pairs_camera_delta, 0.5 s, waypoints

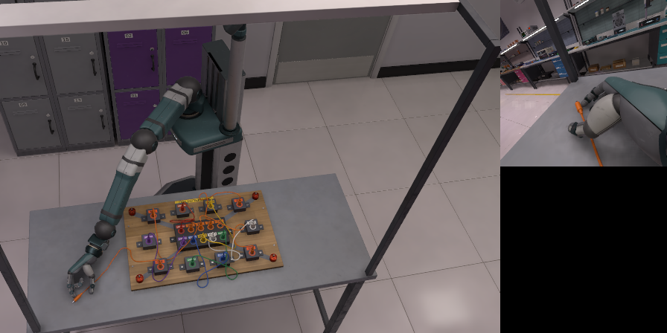R -602 452 1937, 20 97 -12, -95 16 -25, 26, tips 16 18 125, 15 76 125, 7 44 74. Base. Camera 1846, 10 -63 -77

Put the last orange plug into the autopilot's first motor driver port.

position x=+43 y=+17 z=-8 rotation rx=+0.2 ry=-1.9 rz=-2.3 grip=+1 thumb thumb_x=-2 thumb_y=-1 thumb_z=+0 index index_x=+0 index_y=+0 index_z=+0 middle middle_x=+0 middle_y=+0 middle_z=-1 | base forward=+0 left=+0 turn_left=+0.0
